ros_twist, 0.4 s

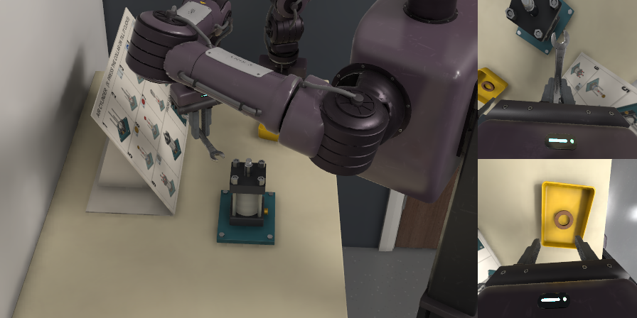R 448 -285 934, 0 0 -100, -91 -43 0, 70. L 483 -4 1022, 1 0 -100, 52 85 0, 12. Base. Camera -228 1002 1995, 40 -65 -65, -85 -53 2

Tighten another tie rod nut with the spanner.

right_twist: {linear: {x: 0.000, y: 0.000, z: 0.000}, angular: {x: 0.00, y: 0.00, z: 0.00}}
right_gripper: {position: 0.070}
left_twist: {linear: {x: 0.005, y: -0.006, z: -0.030}, angular: {x: -0.01, y: 0.00, z: 0.78}}
left_gripper: {position: 0.000}
cmd_vel: {linear: {x: 0.000, y: 0.000}, angular: {z: 0.000}}
